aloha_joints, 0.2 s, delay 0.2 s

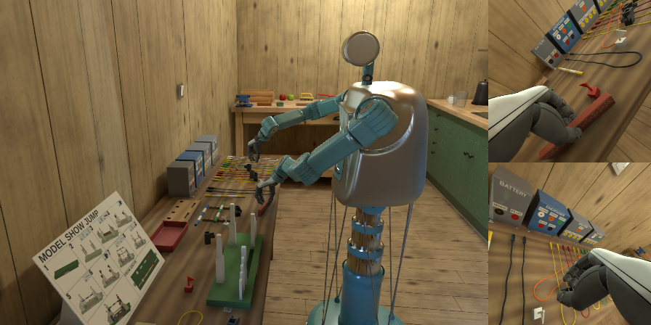R joints 59 60 -71 101 33 -80 91, 512 -397 163, 0 0 -100, 71 -71 0, 20, tips 15 29 124, 21 64 126, 4 64 126. L joints 50 -12 -89 62 10 -67 76, 432 -147 36, 0 1 -100, -98 22 0, 12, tips 15 -31 125, 21 -57 126, 4 -58 125. Torso joints 364. Base. Camera 299 1432 725, 14 -94 -30, -99 -14 -1
[0.880, -0.212, -1.560, 1.084, 0.168, -1.176, 1.330, 0.12, 0.015, -0.031, 0.125, 0.021, -0.057, 0.126, 0.004, -0.058, 0.125, 1.035, 1.044, -1.239, 1.760, 0.577, -1.389, 1.589, 0.21, 0.015, 0.029, 0.124, 0.021, 0.064, 0.126, 0.004, 0.064, 0.126, 0.364, 0.000, 0.000, 0.000]

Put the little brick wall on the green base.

[0.885, -0.206, -1.555, 1.104, 0.172, -1.191, 1.326, 0.00, 0.017, -0.051, 0.118, 0.020, -0.045, 0.121, 0.004, -0.052, 0.122, 1.035, 1.044, -1.239, 1.760, 0.577, -1.390, 1.589, 0.21, 0.015, 0.029, 0.124, 0.021, 0.065, 0.126, 0.004, 0.065, 0.126, 0.364, 0.000, 0.000, 0.000]
